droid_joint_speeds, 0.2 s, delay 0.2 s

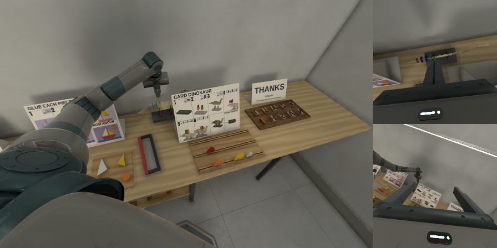R joints 26 47 48 128 -58 89 -16, 397 -360 646, 50 86 -7, 85 -48 21, 128. L joints 45 52 -36 95 -136 98 65, 666 507 228, 27 25 -93, 68 -74 0, 2. Torso joints 855. Base. Head 27 49. Camera 124 35 776, 58 30 -76, 46 -89 0

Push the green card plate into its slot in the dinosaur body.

[0.00, 0.00, 0.00, 0.00, 0.00, 0.00, 0.00, 0.00, -0.03, -0.02, -0.01, -0.06, -0.03, -0.08, -0.01, 1.00, 0.000, 0.000, 0.000, 0.00, 0.00, 0.00]
